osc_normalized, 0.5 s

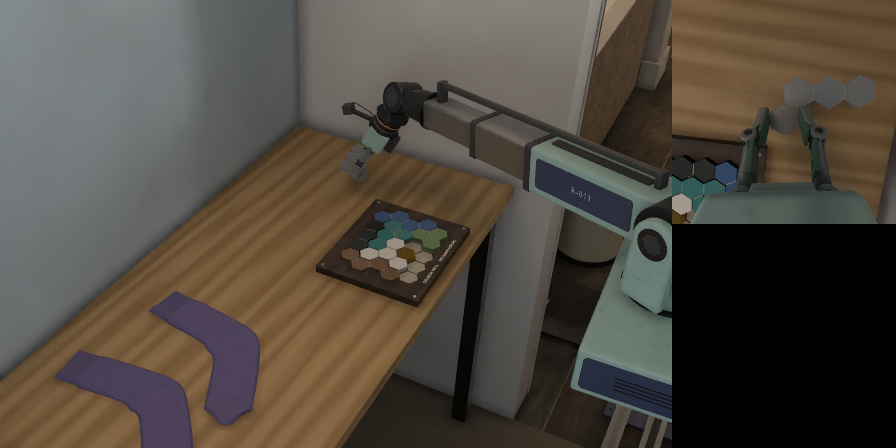R 795 -324 75, 45 5 -89, 12 -99 0, 37. Base. Camera 41 1274 1194, 37 -72 -59, -89 -46 0

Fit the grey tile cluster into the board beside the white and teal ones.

[-0.161, 0.128, 0.048, 0.000, 0.003, 0.583, 0.47, 0.000, 0.000, 0.000]
